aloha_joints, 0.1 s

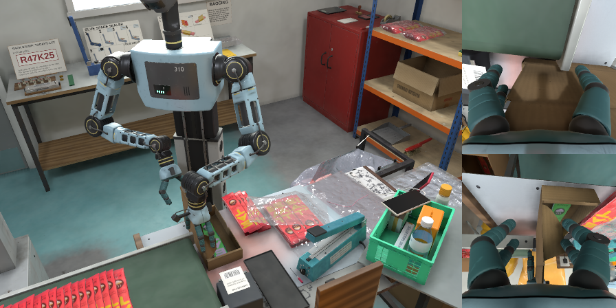R joints 6 31 -75 119 -8 -63 -49, 276 21 138, 43 37 -82, -66 76 0, 70, tips 19 -43 131, 19 43 131, -19 45 131, -19 -43 131. L joints 21 20 -34 89 27 -94 72, 462 162 142, 4 -1 -100, -76 -65 -2, 110, tips 19 63 131, 19 -64 131, -19 -62 131, -19 63 132. Torso joints 803. Base. Camera 1362 506 1114, -81 -19 -56, -20 98 -5
[0.363, 0.344, -0.590, 1.559, 0.472, -1.639, 1.261, 0.99, 0.019, 0.063, 0.131, 0.019, -0.064, 0.131, -0.019, -0.062, 0.131, -0.019, 0.063, 0.132, 0.108, 0.548, -1.307, 2.082, -0.142, -1.093, -0.851, 0.62, 0.019, -0.043, 0.131, 0.019, 0.043, 0.131, -0.019, 0.045, 0.131, -0.019, -0.043, 0.131, 0.803, 0.000, 0.000, 0.000]

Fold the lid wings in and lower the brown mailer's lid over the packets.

[0.360, 0.342, -0.592, 1.555, 0.463, -1.634, 1.272, 0.98, 0.019, 0.063, 0.131, 0.019, -0.064, 0.131, -0.019, -0.060, 0.132, -0.019, 0.061, 0.131, 0.109, 0.544, -1.305, 2.080, -0.142, -1.096, -0.851, 0.63, 0.019, -0.043, 0.131, 0.019, 0.044, 0.131, -0.019, 0.042, 0.131, -0.019, -0.043, 0.132, 0.803, 0.000, 0.000, 0.000]
